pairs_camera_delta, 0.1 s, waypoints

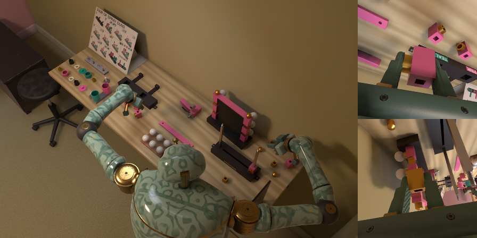R 449 120 1626, -39 3 92, -77 53 -35, 22. L -227 -72 1874, 21 28 94, -87 -37 31, 40. Base. Camera 1641, -3 -59 -81

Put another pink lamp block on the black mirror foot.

R: position x=-63 y=+3 z=-54 rotation rx=-0.4 ry=-4.4 rz=-4.9 grip=-10 | L: position x=+69 y=+5 z=-44 rotation rx=+0.3 ry=+10.4 rz=+14.5 grip=-10 | base forward=-1 left=+0 turn_left=+0.0
